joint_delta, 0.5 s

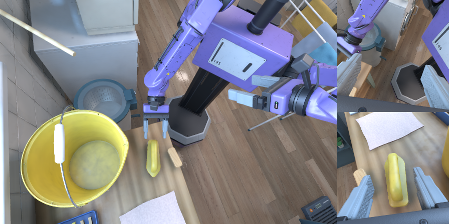R joints 153 -15 -4 127 145 -50 50, 548 -156 1016, 71 40 -58, 49 -87 0, 63. L joints 149 30 56 88 33 -97 132, 396 12 1306, -35 -65 -67, -87 50 -3, 94. Torso joints 763. Camera 746 -135 1663, -44 -2 -90, -42 89 18

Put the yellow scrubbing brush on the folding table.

R486506521490536542460500 L500500500500500500500500
